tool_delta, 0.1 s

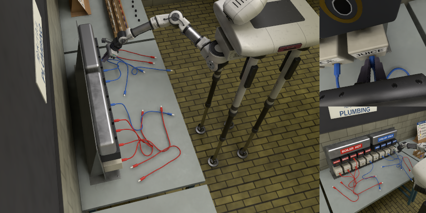R -337 1557 1469, -61 78 -14, -25 -2 97, 12. Base. Camera 1640, 2 82 57, 100 -3 0

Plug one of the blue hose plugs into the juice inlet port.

R500500500500500500518 B500500500
